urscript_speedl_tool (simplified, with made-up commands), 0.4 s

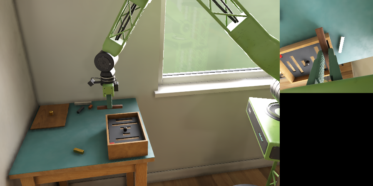R -145 557 945, -1 100 1, -12 -1 99, 13. Base. Camera 681, 0 45 89, 100 0 0

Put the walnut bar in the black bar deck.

speedl(in_tool([-0.133, -0.085, 0.071, 0.01, 0.01, -0.09]), a=5)
rq_move(255)
set_base([0.000, 0.000, 0.000])
